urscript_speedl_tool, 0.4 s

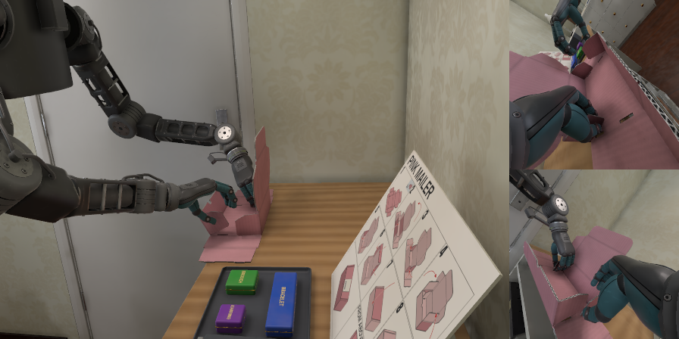R -116 386 960, 49 81 33, 68 -58 44, 43, tips 15 18 124, 21 76 125, 4 76 125, -13 77 122. L -27 445 1158, 42 91 1, -6 1 100, 0, tips 18 -43 122, 22 -55 123, 5 -53 124, -12 -53 120. Base. Camera 1283, -2 28 96, 100 7 0

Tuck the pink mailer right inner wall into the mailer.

speedl(in_tool([-0.008, -0.053, -0.032, -0.16, -0.41, 0.57]), a=5) # right
rq_move(128) # right
set_thumb([0.000, -0.003, 0.000]) # right
set_index([0.000, 0.005, 0.000]) # right
set_middle([0.000, 0.004, 0.000]) # right
set_ring([0.000, 0.005, 0.000]) # right
speedl(in_tool([0.000, 0.000, 0.000, 0.00, 0.00, 0.00]), a=5) # left
rq_move(255) # left
set_thumb([0.000, 0.000, 0.000]) # left
set_index([0.000, 0.000, 0.000]) # left
set_middle([0.000, 0.000, 0.000]) # left
set_ring([0.000, 0.000, 0.000]) # left
set_base([0.000, 0.000, 0.000])
